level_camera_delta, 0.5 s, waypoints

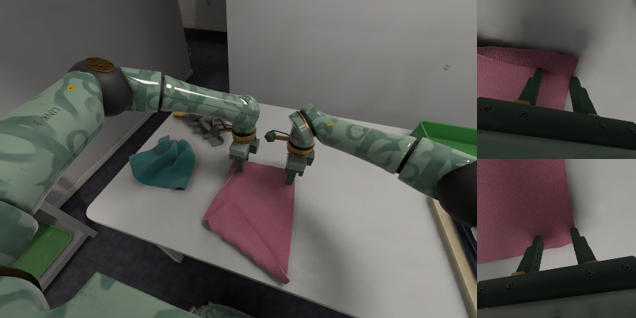R 165 496 348, 1 100 -1, 26 0 97, 45. L 15 492 394, 0 100 0, 35 0 94, 44. Base. Head 18 50. Camera 514, 0 77 64, 100 0 0

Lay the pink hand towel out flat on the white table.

R499500500500499500497 L500500500500500500500 B500500500 E500500
